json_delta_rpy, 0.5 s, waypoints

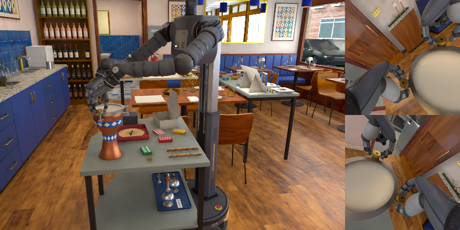R 626 -95 297, 0 0 -100, 94 34 0, 29, tips 15 25 124, 23 69 125, 6 69 125, -10 41 61, -21 40 55. L 659 82 297, 0 1 -100, -90 44 0, 30, tips 16 -25 124, 24 -69 125, 6 -69 125, -9 -41 61, -21 -39 56. Base. Camera 1029 1344 666, -51 -81 -30, -85 53 0

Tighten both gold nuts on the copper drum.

{"right": {"position": {"x": 0.5, "y": -0.6, "z": 0.7}, "rotation": {"roll": 0.4, "pitch": -0.2, "yaw": 50.1}, "thumb": {"thumb_x": 0.1, "thumb_y": -0.3, "thumb_z": 0.0}, "index": {"index_x": -0.2, "index_y": 0.0, "index_z": 0.0}, "middle": {"middle_x": 0.0, "middle_y": -0.1, "middle_z": 0.0}, "ring": {"ring_x": -0.7, "ring_y": -1.0, "ring_z": 4.9}, "little": {"little_x": 0.0, "little_y": 0.0, "little_z": 4.0}}, "left": {"position": {"x": 0.9, "y": -1.3, "z": 1.3}, "rotation": {"roll": -0.4, "pitch": -0.2, "yaw": 49.9}, "grip": 0.30, "thumb": {"thumb_x": -0.2, "thumb_y": 0.0, "thumb_z": 0.0}, "index": {"index_x": 0.0, "index_y": 1.0, "index_z": 0.0}, "middle": {"middle_x": 0.8, "middle_y": 1.0, "middle_z": 0.0}, "ring": {"ring_x": -0.2, "ring_y": 0.5, "ring_z": 5.2}, "little": {"little_x": -0.2, "little_y": -0.1, "little_z": 3.3}}}
